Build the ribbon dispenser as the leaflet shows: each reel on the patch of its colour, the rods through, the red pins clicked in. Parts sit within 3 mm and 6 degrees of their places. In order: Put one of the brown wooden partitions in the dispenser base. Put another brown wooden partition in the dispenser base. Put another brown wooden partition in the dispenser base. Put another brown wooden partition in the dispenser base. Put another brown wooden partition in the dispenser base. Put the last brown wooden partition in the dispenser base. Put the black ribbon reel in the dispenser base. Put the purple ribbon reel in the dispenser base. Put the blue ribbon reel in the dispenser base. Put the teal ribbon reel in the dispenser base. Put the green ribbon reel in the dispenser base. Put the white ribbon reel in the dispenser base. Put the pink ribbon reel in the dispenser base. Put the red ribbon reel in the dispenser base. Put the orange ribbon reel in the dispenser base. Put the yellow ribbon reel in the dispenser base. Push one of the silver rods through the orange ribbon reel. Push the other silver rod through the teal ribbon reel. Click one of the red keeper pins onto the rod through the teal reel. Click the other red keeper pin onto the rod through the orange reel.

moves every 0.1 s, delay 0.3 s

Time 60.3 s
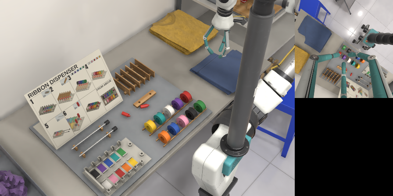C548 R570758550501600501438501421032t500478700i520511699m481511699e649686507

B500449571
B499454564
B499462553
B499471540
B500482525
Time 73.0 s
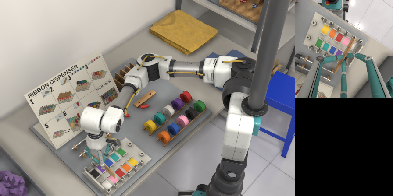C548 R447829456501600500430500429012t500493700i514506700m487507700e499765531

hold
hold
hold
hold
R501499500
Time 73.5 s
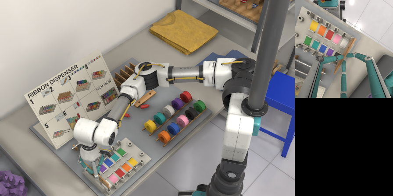C548 R443833449500600500430500429012t500493700i514506700m487507700e498767523

hold
R501499500501500500500
hold
R500499499
hold
hold
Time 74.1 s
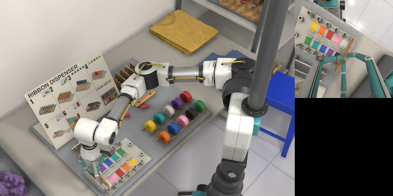C548 R443833450500600500430500429012t500493700i514506700m487507700e498767524

R501502499498501502500
R501506499497502504500e503504511
R501512500
R501516499
R501517499
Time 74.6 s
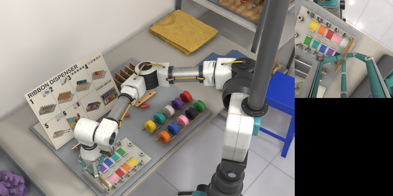C548 R443834449499600499429499429012t500493700i514506700m487507700e498767523

R501514499
R501508500
hold
R501501500t500504498i500502499m500501499
Rt500506498m500502499
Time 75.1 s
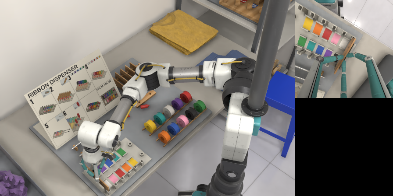C548 R442840450497600497428496430012t500493700i514506700m487507700e499770526

Rt500509497m500502499
Rt500509497m499500499
Rt500503499m500499500
Rt500498500
Rt500497500i501499500m500499500
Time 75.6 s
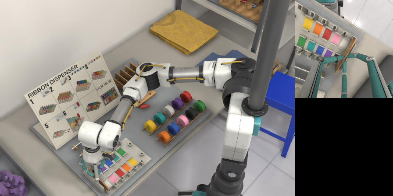C548 R443841450497600497428496430013t500496699i514510699m487511699e499771526

Rt500497500i502500500m499499500
R501492499t500497500i503501500m498500500
R502477501t500497500i504501500m496501500
R506468512t500488500i507503500m492503500
R515470531t500489501i505502501m495502501
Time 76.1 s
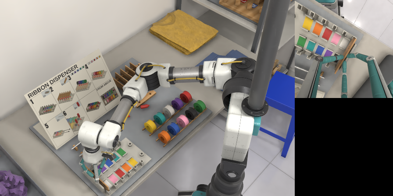C548 R442841450497600497428496430015t500492699i514510699m486510699e499771526

R523481549t500492501i502501501m499500501
R528490560i498499500m502498500e522498561
R530496564500500499500
R531499564i498499500
R530500564
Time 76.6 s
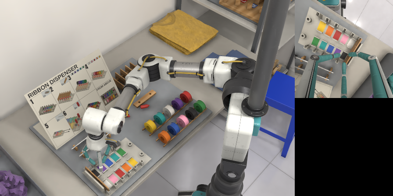C548 R447831461496600497428495430033t500479700i521512700m480512700e501767536

R530500563
R530499564501500499500
R530499564e543495551
R530499564501499498500
R530499564
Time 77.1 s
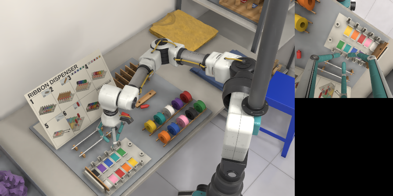C548 R460831489496600497428495430030t500479700i519511700m481511699e515768562

R530499564
R530500564501500499500
R530500563
R530500563
R529499564
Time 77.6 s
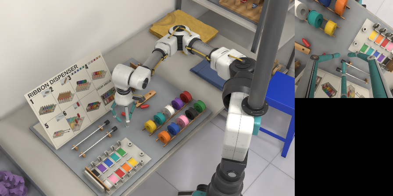C548 R472831517498600497429497430030t500479700i519511700m481511699e535766583

R527499565501500499500e557487524
R524499566
R521500567501499499500
R517500568
R513501569
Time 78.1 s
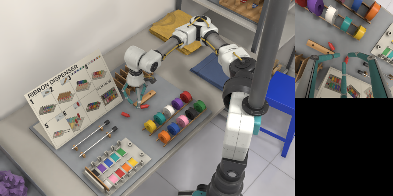C548 R484831545498600498429498430030t500479700i519511700m481511699e559763597

R507501570
R503501570501500500500
R499501570
R496502570502500499500
R494502570e497498500
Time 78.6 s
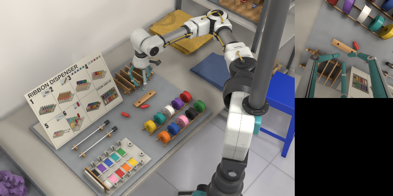C548 R490832575499600498430498429030t500479700i519511700m481511699e578759602

R493502569e493497500
R494506561
R496513546
R498515528
R499511512
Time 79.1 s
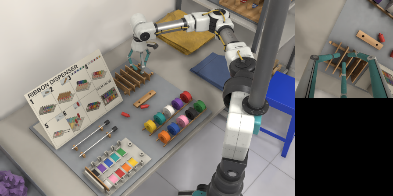C548 R488834605500600499430499429030t500479700i519511700m481511699e580758602

hold
hold
hold
hold
hold
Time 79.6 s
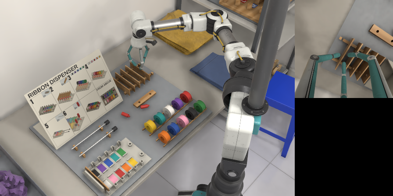C548 R487838615500600500430500429030t500479700i519511700m481511699e578759602

hold
hold
R500498498
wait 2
R501506499
R502514499
R503519500
R503517500
R503511500
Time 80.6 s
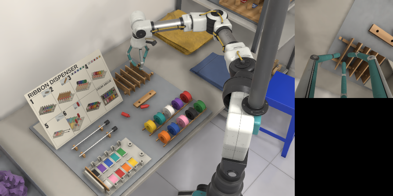C548 R486839615500600500430500429030t500479700i519511700m481511699e578759602

R502505499
hold
hold
Rt500504501i495497500m505497500
Rt500505501
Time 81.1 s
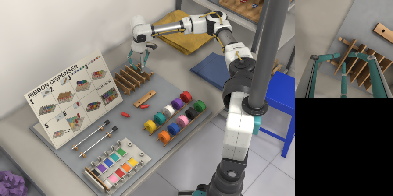C548 R487845615500600500430500429030t500479700i519511700m481511699e578761602

Rt500506500
Rt500508499
Rt500508499
Rt500508499
Rt500506499
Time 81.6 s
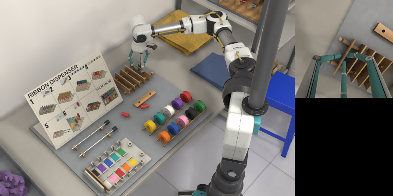C548 R487846615500600500430500429020t500484701i514508700m486508699e578761602

Rt500507498m501499500
Rt500508497i499498499
Rt500510497i499497500m502496500
Rt500509497i498495499m502494500
Ri498493499m503492499
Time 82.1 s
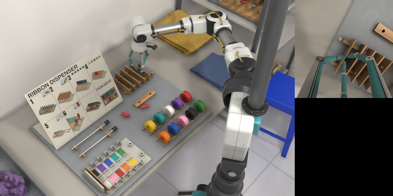C548 R487845615500600500430500429013t500494699i514509700m486509700e578761602

Ri498491498m503490498
hold
R501491499
R501478499
R502469490
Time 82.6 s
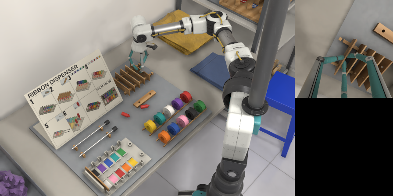C548 R487845615500600500430500429012t500496699i514509700m487509700e578761602

R503468474
R505475455
R506483442
R507490434
R507493431e500497500
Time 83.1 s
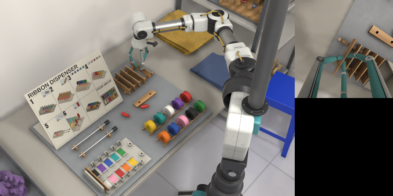C548 R488838613500600500430500429012t500495699i514508700m487508700e580759602

R505493430
R503493429
R501494429
R497495430
R493495430
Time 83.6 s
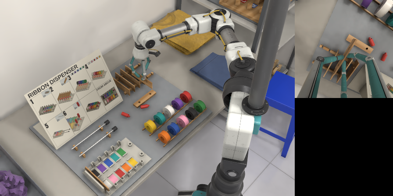C548 R490833587500600501430500429012t500495699i514508700m487508700e581758602

R490496431
R486496431
R483496432e452507484
R480497433e449506481
R478497434
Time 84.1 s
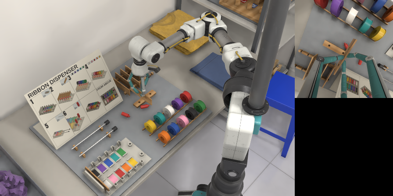C548 R488831557500600500430500429012t500495699i514508700m487508700e569761600

R476497434
R476497434
R476498434
R476498434
R475498435e452503459
